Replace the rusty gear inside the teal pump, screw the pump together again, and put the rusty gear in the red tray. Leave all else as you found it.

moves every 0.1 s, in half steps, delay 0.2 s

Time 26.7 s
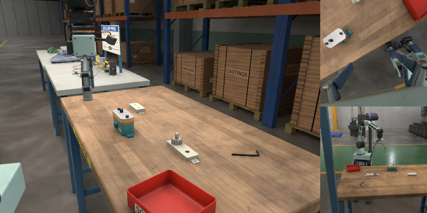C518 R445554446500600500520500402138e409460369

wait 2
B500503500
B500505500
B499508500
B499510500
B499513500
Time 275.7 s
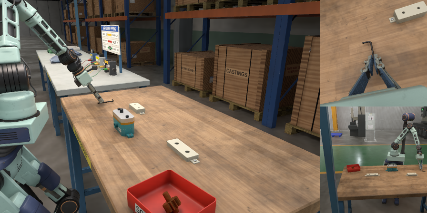C518 R418601586546586523545500411005e345474529

hold
hold
Re506496498
Re515494496
Re518492494
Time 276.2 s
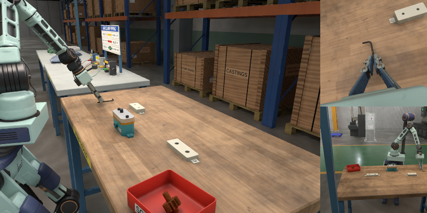C518 R418600586546586523545500411005e344474529

Re520492493
R500498500e521492494
Re521492494
R503500500e521492494
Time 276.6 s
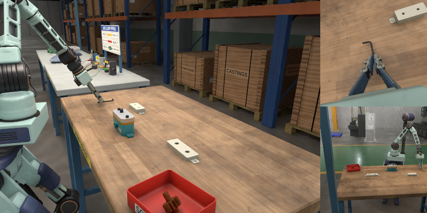C518 R418600586546586523545500411005e348473528

Re524494495
Re527492492
Re528492491
Re530492493
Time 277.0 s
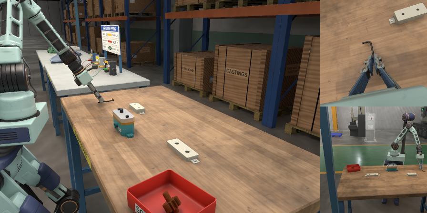C518 R418600586545586523545500411005e353471527

Re531492492
R502500499e536492491
Re537494490
Re537494490
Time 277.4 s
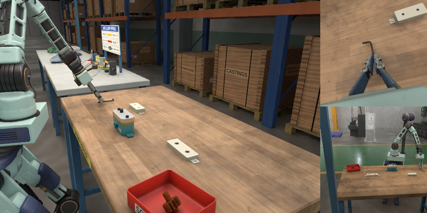C518 R418600586545586523545500411005e359469525

R500498500e537496490
R514486495e533490480
R529470486e525486466
R546448475500500500500e523478448
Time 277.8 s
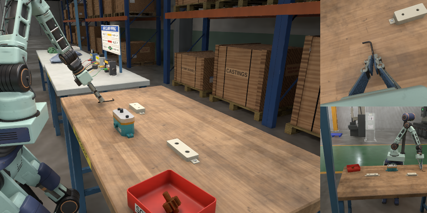C518 R418600586545586523545500411005e367468523

R565432464500502500500e524474432
R579434449500504500500
R585446434500506500500
R583464421499510498500
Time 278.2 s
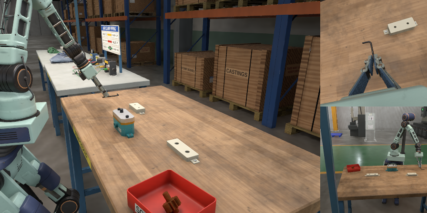C518 R428590581546586523545500411005e372464512

R584478412499512498500
R582486409499512498500
R584486405498512501500
R582484406498512501500
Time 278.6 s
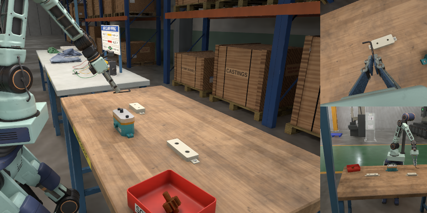C518 R446581565547586520539500408005e375460500

R581484412499512498500
R582486409499512498500
R582486409500512500500
R582486409500510500500
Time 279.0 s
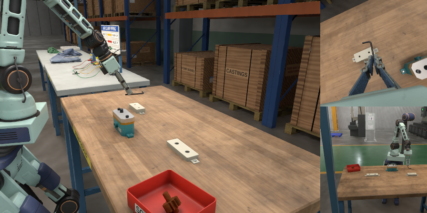C518 R464578545548586516531500405005e378460494

R582488409499510498500
R583492411499512498500
R586494408499512498500
R586500411499510498500
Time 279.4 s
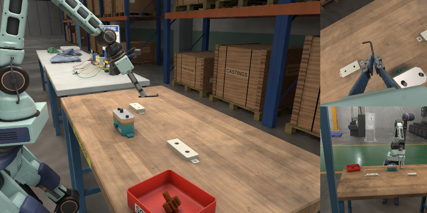C518 R482575525549586512522500403005e383460491

R587504410499510498500
R589510411499512498500
R590512413499512498500
R588514414499512498500
